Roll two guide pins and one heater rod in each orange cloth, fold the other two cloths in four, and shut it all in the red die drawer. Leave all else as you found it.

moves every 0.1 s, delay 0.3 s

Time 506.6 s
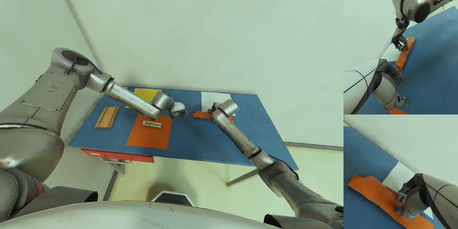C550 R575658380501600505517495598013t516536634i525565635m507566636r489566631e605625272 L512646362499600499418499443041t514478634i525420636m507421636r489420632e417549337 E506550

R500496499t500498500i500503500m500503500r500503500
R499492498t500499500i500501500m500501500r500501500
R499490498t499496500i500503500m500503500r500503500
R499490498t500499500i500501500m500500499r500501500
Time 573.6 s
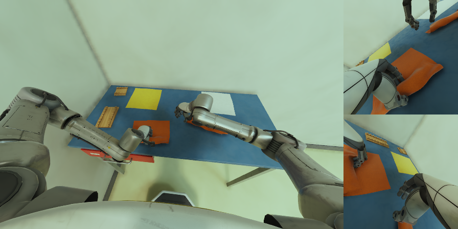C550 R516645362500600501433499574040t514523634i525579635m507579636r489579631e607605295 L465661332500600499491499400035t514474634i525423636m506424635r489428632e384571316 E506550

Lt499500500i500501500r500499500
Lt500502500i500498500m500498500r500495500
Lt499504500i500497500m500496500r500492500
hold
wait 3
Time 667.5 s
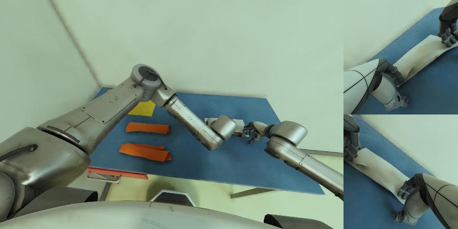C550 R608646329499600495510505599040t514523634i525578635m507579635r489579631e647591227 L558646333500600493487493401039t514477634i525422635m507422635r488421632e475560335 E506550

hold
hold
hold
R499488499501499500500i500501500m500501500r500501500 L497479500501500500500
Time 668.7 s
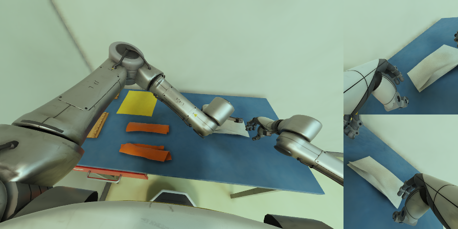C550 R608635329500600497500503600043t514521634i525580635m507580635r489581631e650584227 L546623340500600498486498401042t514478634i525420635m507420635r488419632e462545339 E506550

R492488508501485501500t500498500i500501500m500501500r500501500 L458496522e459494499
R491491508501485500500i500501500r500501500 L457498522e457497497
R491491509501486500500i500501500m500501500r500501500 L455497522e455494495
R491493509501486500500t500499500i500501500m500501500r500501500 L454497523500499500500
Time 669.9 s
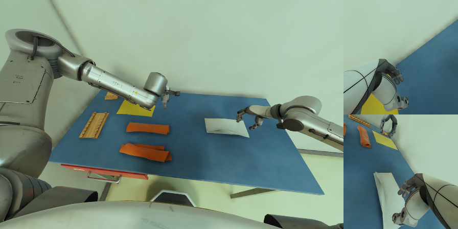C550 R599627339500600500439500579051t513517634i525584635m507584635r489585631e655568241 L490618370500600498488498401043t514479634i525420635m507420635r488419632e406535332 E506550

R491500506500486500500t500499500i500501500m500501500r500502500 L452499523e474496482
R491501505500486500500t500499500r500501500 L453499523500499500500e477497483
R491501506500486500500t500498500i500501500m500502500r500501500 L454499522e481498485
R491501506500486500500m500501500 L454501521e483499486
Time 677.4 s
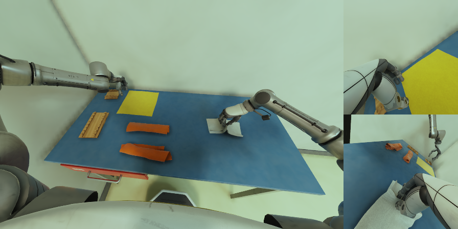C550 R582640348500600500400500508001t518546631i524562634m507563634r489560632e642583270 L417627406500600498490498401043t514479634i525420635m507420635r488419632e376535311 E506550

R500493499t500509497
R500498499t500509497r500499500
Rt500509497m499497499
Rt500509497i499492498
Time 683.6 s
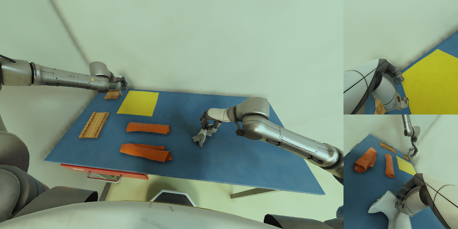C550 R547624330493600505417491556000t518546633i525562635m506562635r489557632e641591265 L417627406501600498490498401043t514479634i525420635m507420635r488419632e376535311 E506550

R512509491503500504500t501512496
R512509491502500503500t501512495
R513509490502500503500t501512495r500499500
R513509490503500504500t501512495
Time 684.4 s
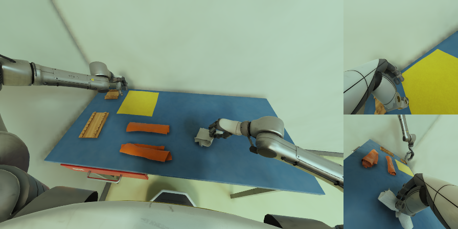C550 R557633323481597513419477554000t518546633i525562635m506562635r489557632e649589243 L417627406501600498490498401043t514479634i525420635m507420635r488419632e376535312 E506550

Rt501512496
Rt501512496
R500500499t501512496
Rt501512495
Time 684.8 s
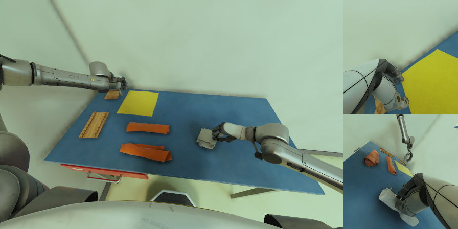C550 R560635321477596515420473554000t518546633i525562635m506562635r489557632e650586236 L417627406500600498490498401043t514479634i525420635m507420635r488419632e376535312 E506550

Rt501512495
Rt501512495
R504502497501500501500t501512495
R508506493502500503500t501512495
R512508491502500503500t501512495
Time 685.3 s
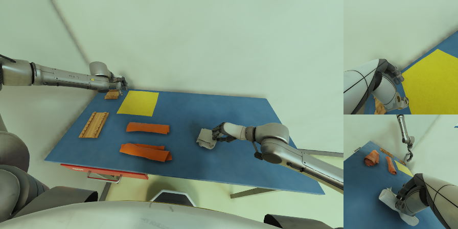C550 R560635321477596515420473554000t518546633i525562635m506562635r489557632e650586236 L417627406500600498490498401043t514479634i525420635m507420635r488419632e376535312 E506550

R513507490502500503500t501512495
R513507490502500503500t501512496
R512508491502500503500t501512496
R512507491502500503500t501512496
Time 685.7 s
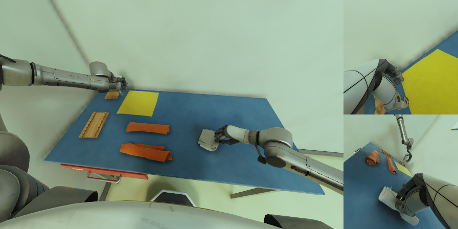C550 R564638319474595517421469553000t518546633i525562635m506562635r489557632e652583232 L417627406501600498490498401043t514479634i525420635m507420635r488419632e376535312 E506550

R512507490502500503500t501512495
R512506490502500502500t501512495
R513505490501500502500t501512495
R513505490t501512495e505473507
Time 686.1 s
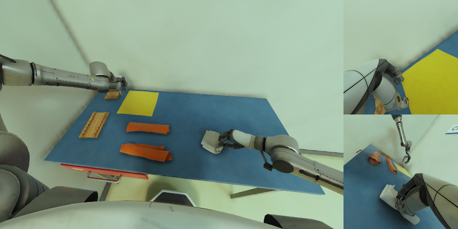C550 R569641315470593520423463552000t518546633i525562635m506562635r489557632e654575228 L417627406500600498490498401043t514479634i525420635m507420635r488419632e376535312 E506550

R513505491501500501500t501512495e502487498
R509503493501500501500t501512495e500498494
Rt501512495e500501497
Rt501512495
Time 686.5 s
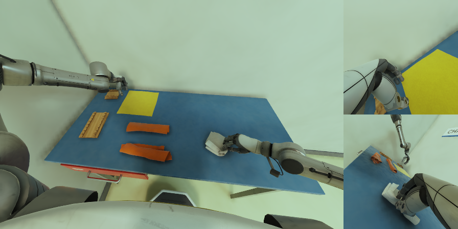C550 R575644311467592522424460551000t518546633i525562635m506562635r489557632e656564228 L417627406500600498490498401043t514479634i525420635m507420635r488419632e376535312 E506550

Rt501512495
Rt501512495
Rt501512496
Rt501512496
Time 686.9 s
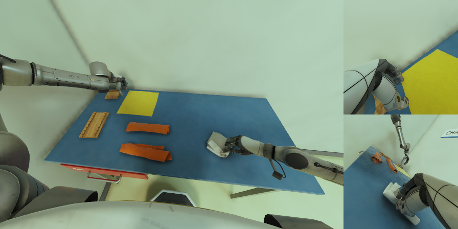C550 R576644310466591523424459551000t518546633i525562635m506562635r489557632e656563227 L417627406500600498490498401043t514479634i525420635m507420635r488419632e376535312 E506550

R499499498t501512495
Rt501512495
Rt501512495
Rt501512495
R500499499t501512495
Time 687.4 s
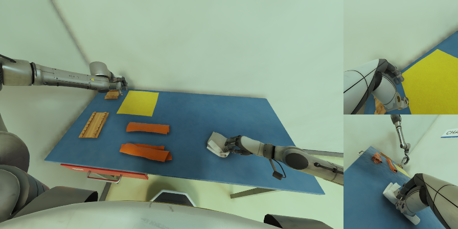C550 R576644310466591523424460551000t518546633i525562635m506562635r489557632e656563227 L417627406500600498490498401043t514479634i525420635m507420635r488419632e376535312 E506550

Rt501511496m500495498
R501499499498500497500t500505498i499494498m500498499r500502500e500497506
R501499498497500496500t499497501i500499500m500501500r500506500e501492508
R500498498497500495500t498489501i500505500m500505500r500510500
R500498498497500495500t498491502i500502500m500502500r500506500e500501501
R500498498497500495500t498490501i500506500m500505500r500506500
R501498498497500495500t499497500i500502500m500501500r500502500
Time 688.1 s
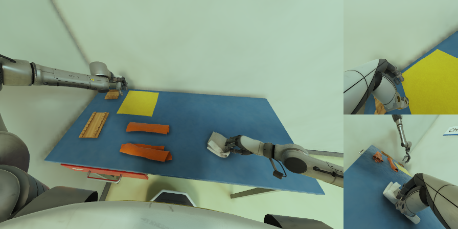C550 R577645310469593520423463552001t518545633i525562635m507562635r489559632e657561228 L417627406500600498490498401043t514479634i525420635m507420635r488419632e376535312 E506550

R501498498497500495500t499496500i500505500m500504500r500505500
R500498498497500495500t500499500i500501500m500501500r500501500
R500498498497500495500t499496500i500504500m500505500r500504500
R501498499497500495500t500498500i500502500m500502500r500502500
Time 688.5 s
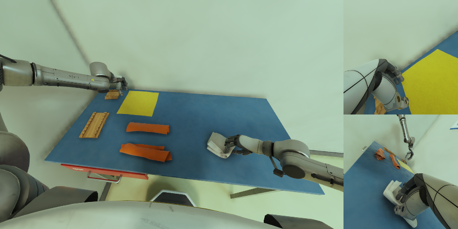C550 R577644309477596515420472554016t516534634i525566635m507567635r489567632e656562227 L417627406500600498490498401043t514479634i525420635m507420635r488419632e376535312 E506550

R501499499497500495500t499495500i500505500m500505500r500505500
R501499498497500495500t500498500i500502500m500501500r500502500
R501498498497500495500t499496500i500504500m500505500r500504500
R500498498497500496500t499494500i500506500m500507500r500506500
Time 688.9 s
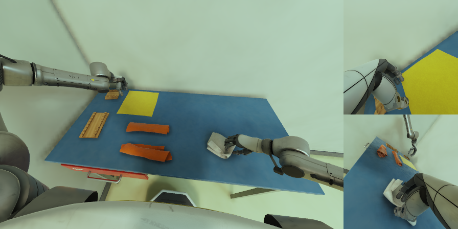C550 R578644309484598511419480555023t515531634i525570635m507570635r489571632e656564227 L417627406500600498490498401043t514479634i525420635m507420635r488419632e376535312 E506550

hold
hold
Rm500501500
hold
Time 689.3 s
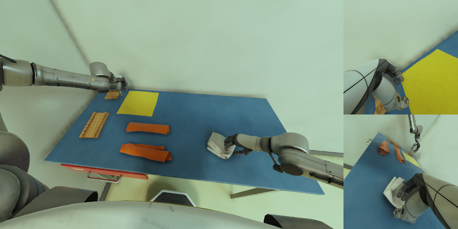C550 R579644308491599506418489556032t515527634i525575635m507575635r489575632e656565229 L417627406500600498490498401043t514479634i525420635m507420635r488419632e376535312 E506550

R501498499t500499500i500501500m500501500r500501500
R501494497499500499500t500499500
R501489496499500498500t500498500i500502500r500502500
R501486497499500498500
R501487498
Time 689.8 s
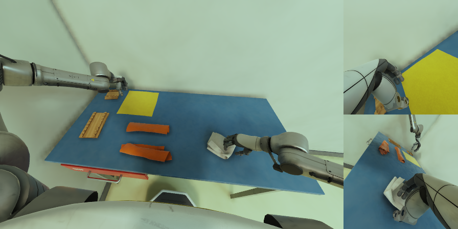C550 R579644308491599506418489556040t514523634i525578635m507579635r489579632e656564229 L417627406500600498490498401043t514479634i525420635m507420635r488419632e376535312 E506550

R501492499e501483509
Re501480513
Re501480515
Re500483513
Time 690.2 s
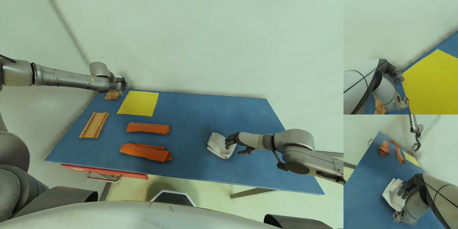C550 R580639308493600505417492556042t514521634i525580635m507580635r489581632e657559229 L417627406500600498490498401043t514479634i525420635m507420635r488419632e376535312 E506550

Re499485512
Re499486512
Re499488511
R500497499m500501500e499490508
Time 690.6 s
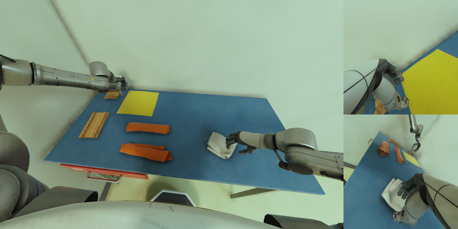C550 R580638308493600504417492556043t514521634i525580635m507580635r489581632e657550234 L417627406500600498490498401043t514479634i525420635m507420635r488419632e376535312 E506550

R500491499499502499500e499491504
R500485500498504498500e499488503
R500484503498505498500e498485507
R500486506498506498500e497481513
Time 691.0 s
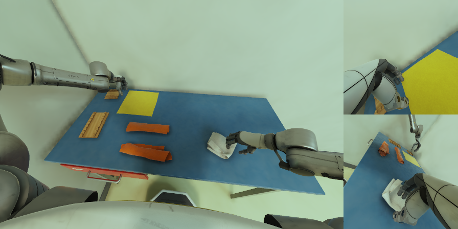C550 R580637308493600505417492556043t514521634i525580635m507580635r489581632e657544238 L417626406500600498490498401043t514479634i525420635m507420635r488419632e376535312 E506550

R500485507498507498500e495475517
R500482509499507497500e494474517
R500481511499507497500e494475516
R500487507499505498500e495482513
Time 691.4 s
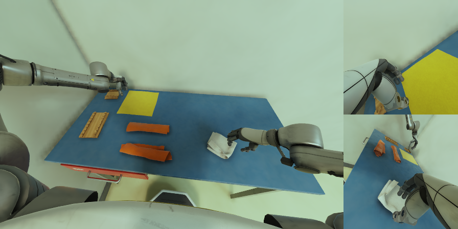C550 R580631309496600502421496562043t514521634i525580635m507581635r489581632e656538240 L417627406500600498490498401043t514479634i525420635m507420635r488419632e376535312 E506550

R500494502e498494506
Re499500504
hold
hold
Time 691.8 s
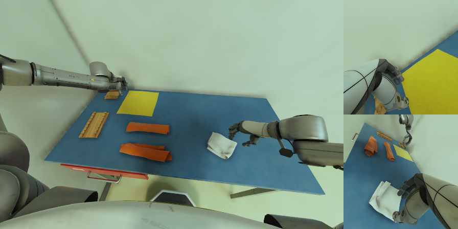C550 R581625313500600500428500569043t514521634i525580635m507581635r489581632e654528245 L417627406500600498490498401043t514479634i525420635m507420635r488419632e376535312 E506550

R487492515500503500500 L500501499
R474484531500507500500 L499502499
R468481539500508500500 L499504501
R467482538500508500500 L499504500
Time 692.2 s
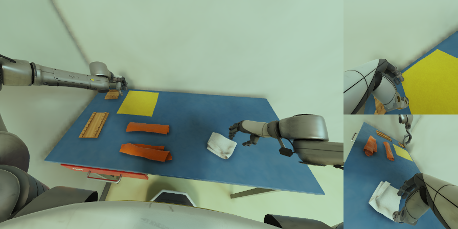C550 R581625313500600500428500569043t514521634i525580635m507581635r489581632e653527245 L417627406500600498490498401043t514479634i525420635m507420635r488419632e376535312 E506550

R467484536501507500500 L499502499
R466487534501507500500 L499502498
R465491533501508500500e478505549 L500502498
R464495532501508500500e474506549 L500503499501500500500
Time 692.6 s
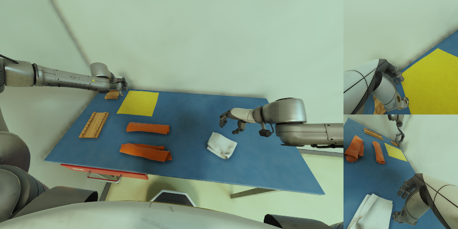C550 R569618328500600499436501577043t514521634i525580635m507581635r489581632e650529262 L417628406500600498490498401043t514479634i525420635m507420635r488419632e377536312 E506550

R462498532501508500500e472509548 L499503499
R460500531501509500500e469512547 L499502499
R458501531501509500500e463512547 L500502499
R456501531501509501500e461511544 L500502499
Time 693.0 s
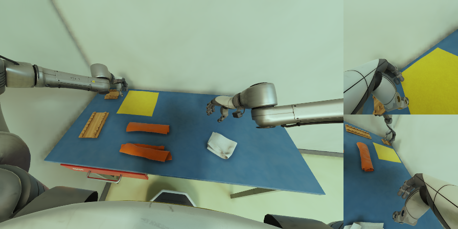C550 R553614343500600499445501583043t514521634i525580635m507581635r489581632e641530283 L417629406500600499490499401043t514479634i525420635m507420635r488419632e376537312 E506550

R455502530501509500500e457511542 L500502499
R455502530501509500500e453511539 L500502499
R455502529501509500500e452511535 L500502499
R455502528501509500500e451511531 L500502499
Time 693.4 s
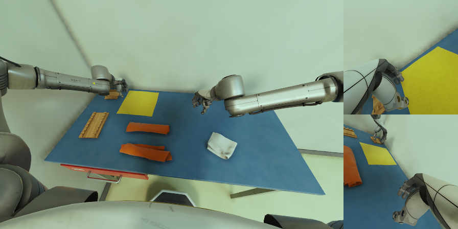C550 R535615357500600499456501590043t514521634i525580635m507581635r489581632e626535302 L417631406500600499490499401043t514479634i525420635m507420635r488419632e376538312 E506550

R456504527501509500500e448511528 L500502499
R457504526501509500500e448511524 L501502499501500500500
R459503525501509500500e451510519 L501501499
R461504524501509500500e452511515 L501502498
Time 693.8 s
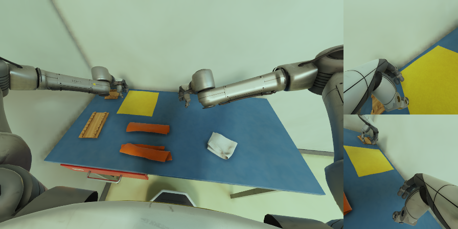C550 R516616369500600499469501595043t514521634i525580635m507581635r489581632e605538317 L417633406500600499490499401043t514479634i525420635m507420635r488419632e377539312 E506550

R464504523501509501500e453512512 L500502498e504502504
R467504521502509500500e455512510 L500501499
R469506519502508500500e455513507 L501501499
R470508519501507500500e454514505 L501503498
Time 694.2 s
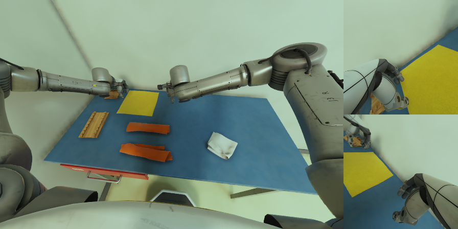C550 R498617381500600499482501598043t514521634i525580635m507581635r489581632e584541326 L417633407501600500490500401043t514479634i525420635m507420635r488419632e377540312 E506550

R470509519501506500500e455516501 L501503499
R471511518501506500500e454518499 L500502499
R474513517501506500500e455518496 L501502499
R477515515501506500500 L501502499501500500500
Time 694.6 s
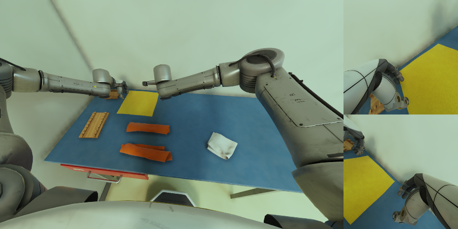C550 R483620390500600499494501600043t514521634i525580635m507581635r489581632e565546328 L416635407501600500490500401043t514479634i525420635m507420635r488419632e377541312 E506550

R481515513501506500500 L501501499
R486516510501506501500 L500502499
R492517507502505501500 L501502499
R497518505502503500500 L501503499
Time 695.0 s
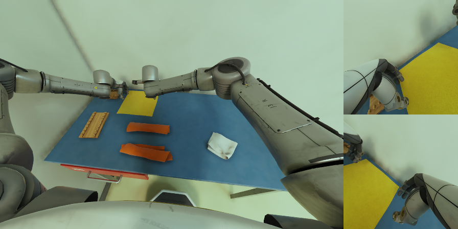C550 R471626397500600499503501600043t514521634i525580635m507581635r489581632e546552327 L416637407501600500490500401043t514479634i525420635m507420635r488419632e377542312 E506550

R500519503 L501503499
R501519500 L501502499
R501512499
hold
